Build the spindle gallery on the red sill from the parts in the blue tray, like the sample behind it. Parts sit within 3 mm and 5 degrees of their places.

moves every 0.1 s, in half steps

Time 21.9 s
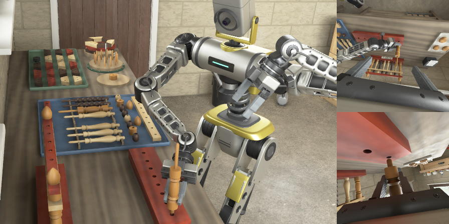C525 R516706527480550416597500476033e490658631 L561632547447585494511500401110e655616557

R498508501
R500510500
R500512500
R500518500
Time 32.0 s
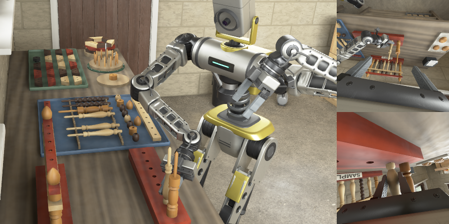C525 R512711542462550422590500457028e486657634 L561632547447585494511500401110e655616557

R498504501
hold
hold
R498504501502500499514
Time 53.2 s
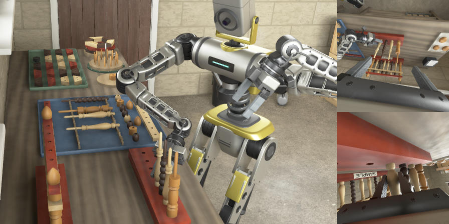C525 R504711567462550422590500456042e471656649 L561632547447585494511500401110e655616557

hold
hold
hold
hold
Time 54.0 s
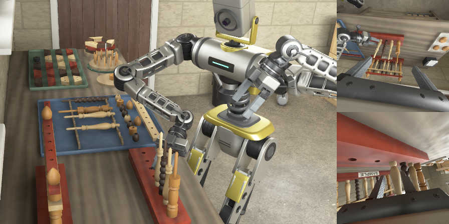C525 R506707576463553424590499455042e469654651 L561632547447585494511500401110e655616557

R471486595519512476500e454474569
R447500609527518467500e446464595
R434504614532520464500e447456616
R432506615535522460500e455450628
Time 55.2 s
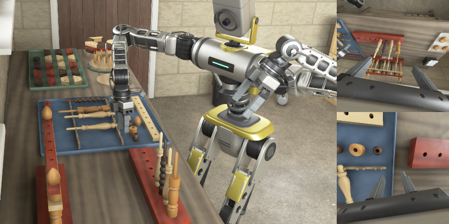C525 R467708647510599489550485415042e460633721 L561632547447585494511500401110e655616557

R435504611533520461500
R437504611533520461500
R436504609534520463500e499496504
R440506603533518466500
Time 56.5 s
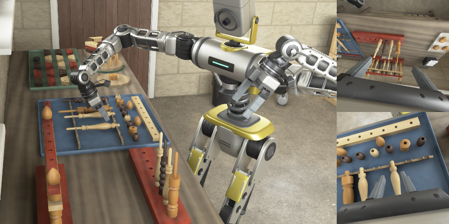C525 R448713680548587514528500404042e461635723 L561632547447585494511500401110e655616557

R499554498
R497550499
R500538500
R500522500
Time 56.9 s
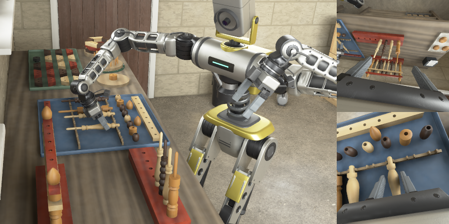C525 R448724679548586514528500404042e460638719 L561632547447585494511500401110e655616557

R500510500
hold
hold
hold
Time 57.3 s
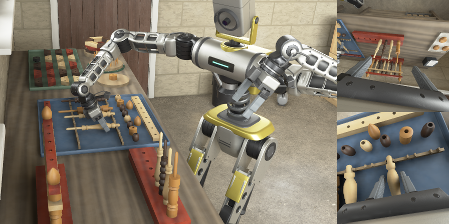C525 R448725679548586514528500404042e460638719 L561632547447585494511500401110e655616557

R500500500498500501460
R500500500498500501460
R500500500500500500471
hold
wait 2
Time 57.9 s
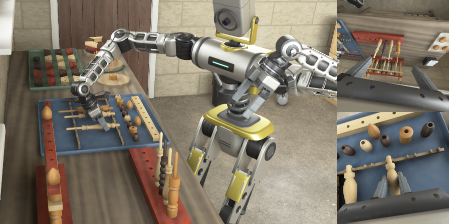C525 R448725679548587514528500404028e460638719 L561632547447585494511500401110e655616557

R500478500
R501456496499500503500
R509442471493496509500
R522440442485490518500
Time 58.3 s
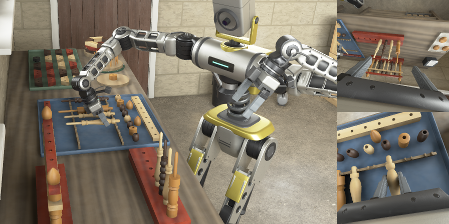C525 R449717677545588512529498404028e461636722 L561632547447585494511500401110e655616557

R536452409476484529500
R545466385470480536500e497486499
R552474374467478539500e490486482
R556476373463478540500e485490469
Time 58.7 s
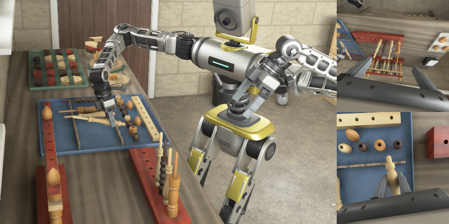C525 R458709655521598499544489411028e461633722 L561632547447585494511500401110e655616557

R558478374463478540500
R561478375463478540500
R563478377464478542500
R566480378464476542500
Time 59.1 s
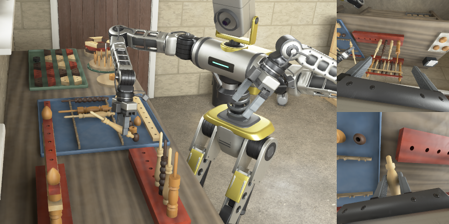C525 R470704628493596474562484423028e456632710 L561632547447585494511500401110e655616557

R568482377462476543500e482514386
R570482378462476543500
R571484380463476545500
R572488382463476545500
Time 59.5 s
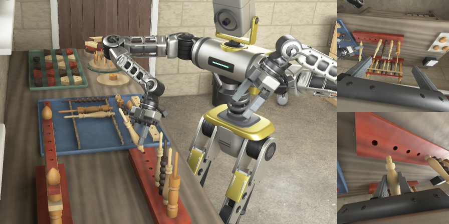C525 R485700602472580446579488440028e454637684 L561632547447585494511500401110e655616557

R570492385462478543500e532550371
R567498394463478540500e544548383
R550514424472484531500e540544419
R527530457486492520500
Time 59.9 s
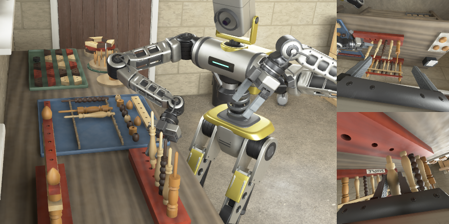C525 R500700581464554424589497455028e462648660 L561632547447585494511500401110e655616557

R507526483493496511500
R501514496
hold
hold
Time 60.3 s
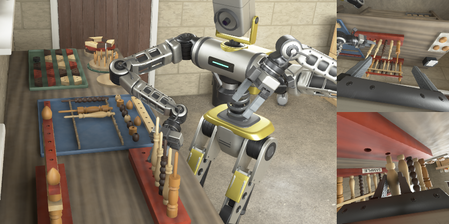C525 R501703579463550422590500457028e464651658 L561632547447585494511500401110e655616557

hold
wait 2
R498506501
R500510500
R500514500
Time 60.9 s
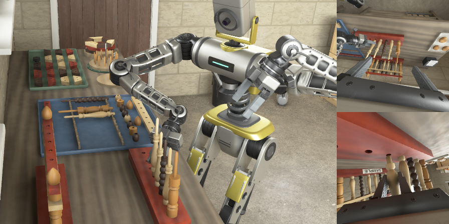C525 R501705579462550422590500457028e464652658 L561632547447585494511500401110e655616557

R500514500
R500518500
R500524500
R500524500
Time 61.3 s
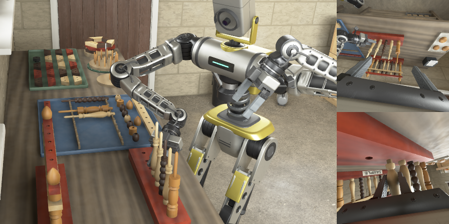C525 R501709579463550422590500457028e465654658 L561632547447585494511500401110e655616557

R500520500e503506497
Re502500495
R498504501
hold
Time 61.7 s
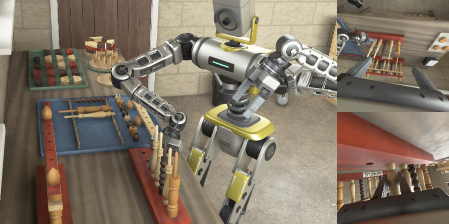C525 R501711579462550422590500457028e465655657 L561632547447585494511500401110e655616557

hold
R498504501502500499514
hold
R500500500
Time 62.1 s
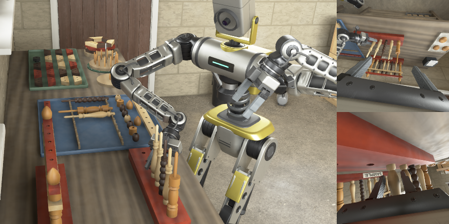C525 R500711579463550422590500457042e465655658 L561632547447585494511500401110e655616557

hold
hold
hold
R508488518
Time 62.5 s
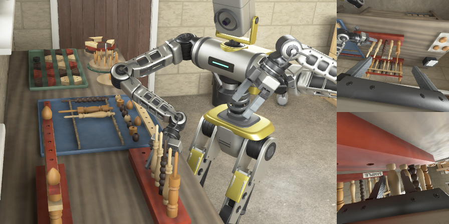C525 R501711579463550422590500457042e465655658 L561632547447585494511500401110e655616557

R515478537
R507476557502502495500
R489482572507506491500e472480548
R455492585515508482500e462462581
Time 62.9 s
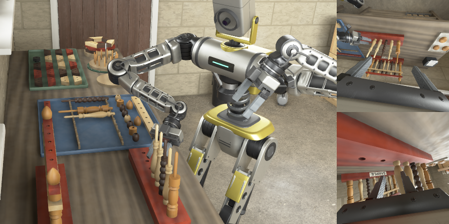C525 R500707592463555425589497455042e462653664 L561632547447585494511500401110e655616557

R429504594521510476500e454448619
R414512600524512473500e462440642
R413516602524514473500e480438644
R413516604524514473500e499442651
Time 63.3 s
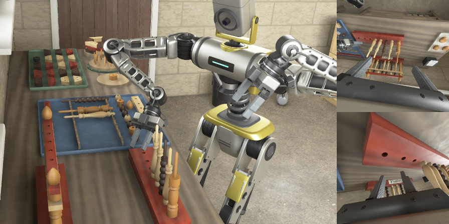C525 R483709614470574439583489446042e454641692 L561632547447585494511500401110e655616557

R418512606524514473500e519458654
R422508612524514473500
R427506614522514473500
R432502616523514475500
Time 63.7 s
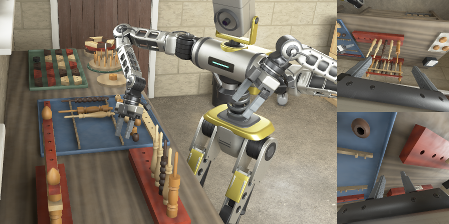C525 R466710637481587455574483435042e462634723 L561632547447585494511500401110e655616557

R437502619523514475497
R441502622523514475500
R443502623523514475500
R448500626523514475500
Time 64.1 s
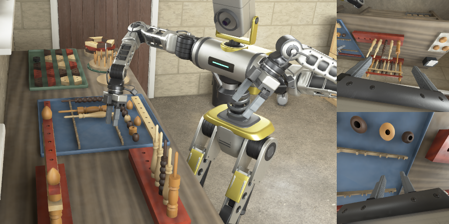C525 R454710663494596471564481425039e476635743 L561632547447585494511500401110e655616557

R451498627525514474500
R455500628525514474500
R458500629525514474500
R458500631523512475500
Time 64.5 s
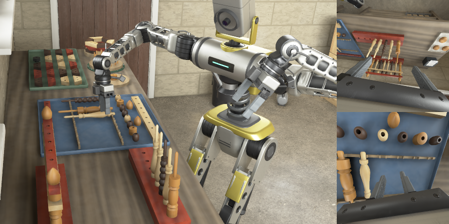C525 R444710690510599487552484416039e483635750 L561632547447585494511500401110e655616557

R460498630523512475500e505502502
R463498631525514474500e494502496
R465498631525514474500e486496490
R465498633526514476500e475494481
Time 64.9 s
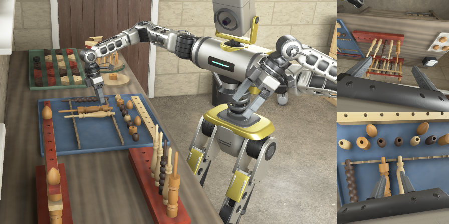C525 R437710718528596500540488409039e483635749 L561633547447585494511500401110e655616557

R467498630526514476500e465494472
R470500622524512477500
R472500615522510478500
R478508594519508481500
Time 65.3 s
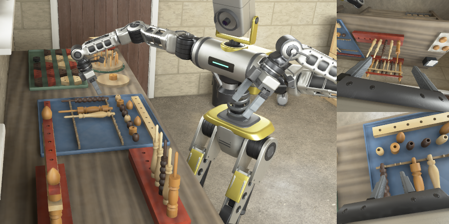C525 R431709743544589510530496405039e475634742 L561632547447585494511500401110e655616557

R484518565514506487500
R489516536511502494500
R494508515
hold
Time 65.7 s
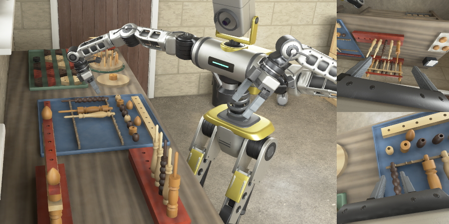C525 R429712750548587514528500404039e468635734 L561632547447585494511500401110e655616557

hold
hold
R499520498
R499542496
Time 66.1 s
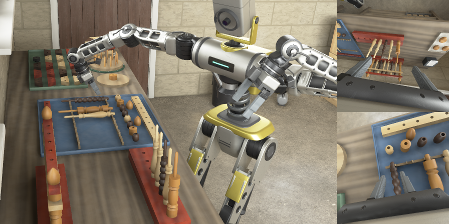C525 R429715750548587514529500404039e468636733 L561632547447585494511500401110e655616557

R499552496
R499552498
R500538500
R498522501
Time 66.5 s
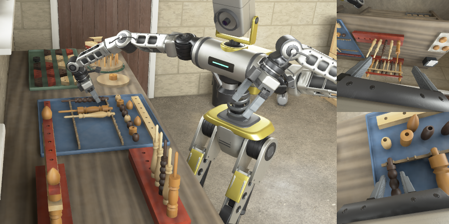C525 R429724749548587514529500404039e464642727 L561632547447585494511500401110e655616557

R498508501
hold
R500500500
hold
R500500500500500500461
hold
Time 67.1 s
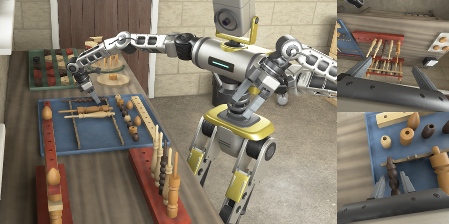C525 R429725749548587514529500404028e464642726 L561632547447585494511500401110e655616557

hold
hold
hold
hold
R500480500
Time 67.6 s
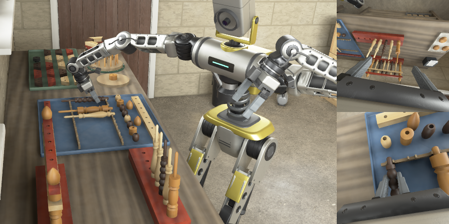C525 R429724749548587515529500404024e464642726 L561632547447585494511500401110e655616557

R501460496
R504448475495500504500
R505448447491496510500
R508458413486490515500
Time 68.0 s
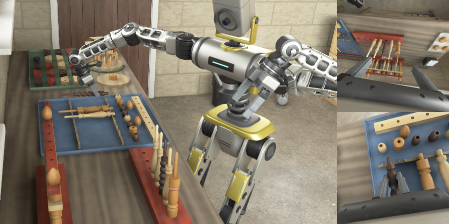C525 R429714742543590512531498405023e470635736 L561632547447585494511500401110e655616557

R511472384482488521500
R514482370479486524500
R516486368477486525500
R520488368476486523500
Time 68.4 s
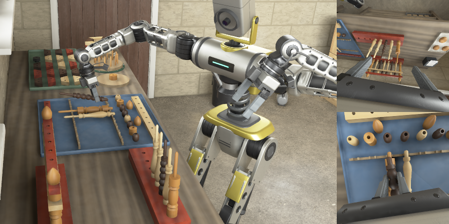C525 R432710715525597502541491409023e478634745 L561632547447585494511500401110e655616557

R524490367476486523500
R526490368478486522500
R529490369479486524500
R533490370477486525500
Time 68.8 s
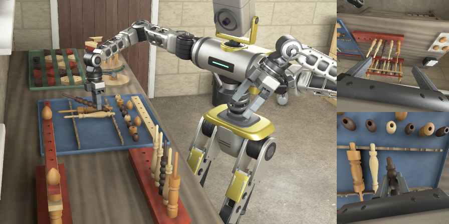C525 R439707684506599486554485417023e479633746 L561632547447585494511500401110e655616557

R538490371476486523500
R540490372476484523500
R543492373477484525500
R548492376479486524500
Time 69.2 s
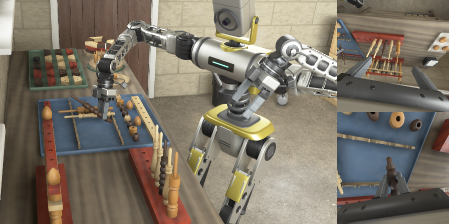C525 R446705660492596472564483425023e475633742 L561632547447585494511500401110e655616557

R553490378479486524500
R556490381477486525500
R560490384477486525500e451504432
R565492387477486525500e450504418
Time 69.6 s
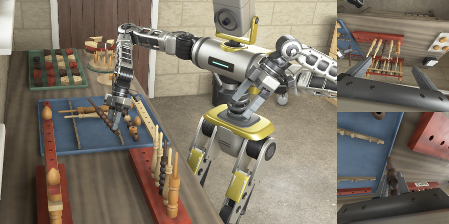C525 R459703635479587456575485435023e465634730 L561632547447585494511500401110e655616557

R570490389477486525500
R578490395475486526500
R581490398476486527500
R584490401474486528500e479550372
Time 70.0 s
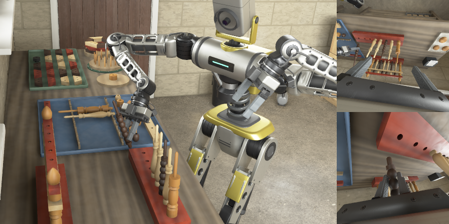C525 R475702612469573439583490446023e456639708 L561632547447585494511500401110e655616557

R590490405474486528500e492556365
R592492411474486530500e509564366
R588496417474488528500e523566376
R564512440481490519500
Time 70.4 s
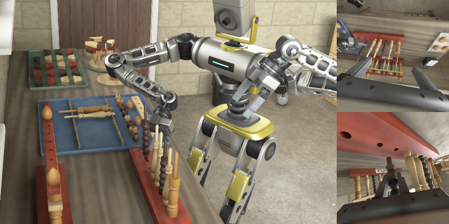C525 R494701594463554424589498455023e457652680 L561632547447585494511500401110e655616557

R537526466489494510500
R513522487
R503510497
R500502500501500502500
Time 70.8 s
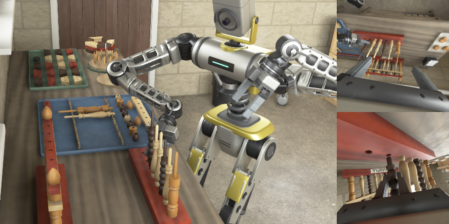C525 R497704591462550422590500456023e460658674 L561632547447585494511500401110e655616557

hold
hold
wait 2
R502504499
R502508499
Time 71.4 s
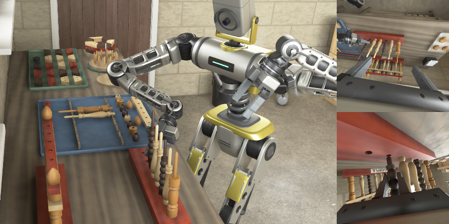C525 R497705591462550422590500456023e461658674 L561632547447585494511500401110e655616557

R503512501499500498500
R501514502
R500518500
R500522500
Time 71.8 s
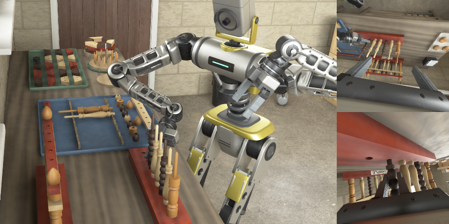C525 R497708591462550422590500456023e461660674 L561632547447585494511500401110e655616557

R501524502e503506497
R501520502
R500512500
hold
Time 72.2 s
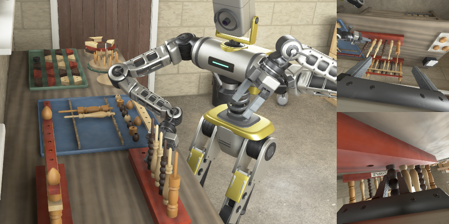C525 R497712592462550422590500456023e462661674 L561632547447585494511500401110e655616557

hold
R501502502500500500514
hold
hold
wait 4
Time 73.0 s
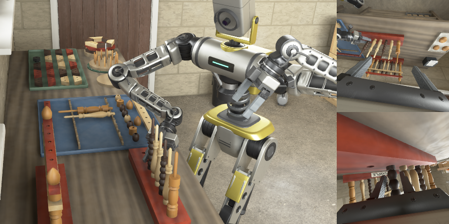C525 R497712592462550422590500456037e462662674 L561632547447585494511500401110e655616557

hold
R499498498
hold
hold
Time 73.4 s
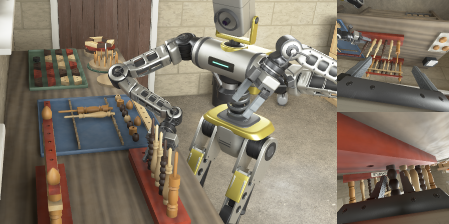C525 R497712592462550422590500456037e462662674 L561632547447585494511500401110e655616557

hold
R508490518
R515478537
R502478554504502494500
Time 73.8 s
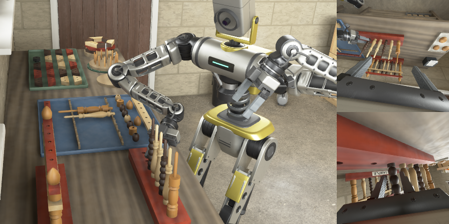C525 R499709597462550422590499456037e461662676 L561632547447585494511500401110e655616557

R478484565512506485500e478466558
R439502570519510476500e471440588
R410518571528514469500e473424613
R395526576532518464500e487422623
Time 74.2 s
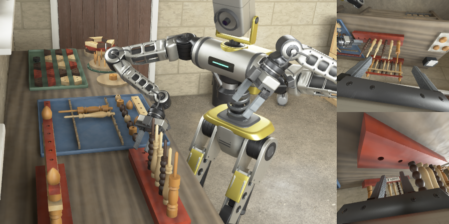C525 R485710612467569435585491448037e456651694 L561632547447585494511500401110e655616557

R394524585533518461500e503422620
R402516597534520459500
R414508608534520459500
R428504616534520459500
